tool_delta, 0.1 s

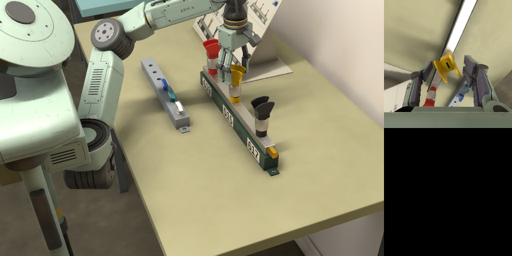R 88 750 1235, 0 100 0, -74 0 -67, 69. Base. Camera 921, -3 61 79, 100 5 0

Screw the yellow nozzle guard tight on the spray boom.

R500500500500500465481 B500500500
